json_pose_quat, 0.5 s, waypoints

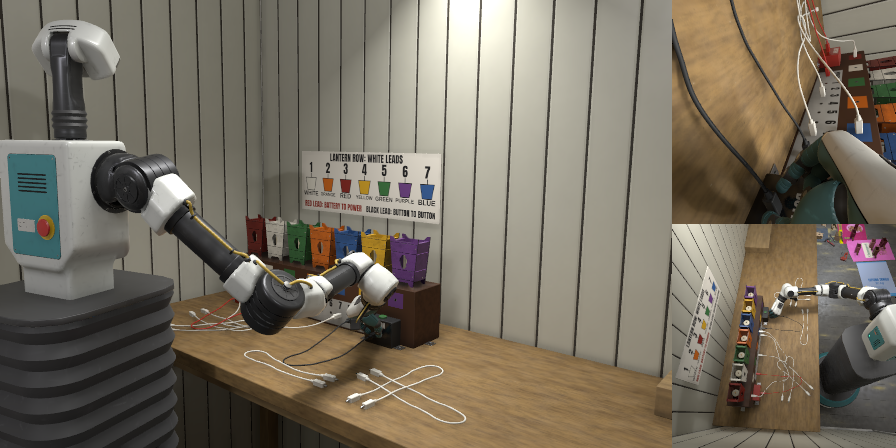R 516 -442 43, 61 -16 -78, 25 97 0, 11, tips 17 28 124, 16 64 126, 7 45 65, -10 42 58, -22 41 52. Base. Camera -829 -1026 530, 88 45 -14, 46 -89 0
{"arm": {"position": [0.516, -0.442, 0.043], "rotation": [0.332, 0.120, 0.935, -0.042], "gripper": 0.011, "thumb": [0.017, 0.028, 0.124], "index": [0.016, 0.064, 0.126], "middle": [0.007, 0.045, 0.065], "ring": [-0.010, 0.042, 0.058], "little": [-0.022, 0.041, 0.052]}, "base": [0.000, 0.000, 0.000]}

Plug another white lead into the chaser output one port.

{"arm": {"position": [0.483, -0.404, 0.086], "rotation": [0.329, 0.085, 0.940, -0.037], "gripper": 0.012, "thumb": [0.015, 0.028, 0.124], "index": [0.015, 0.067, 0.125], "middle": [0.006, 0.044, 0.073], "ring": [-0.010, 0.041, 0.065], "little": [-0.022, 0.040, 0.057]}}
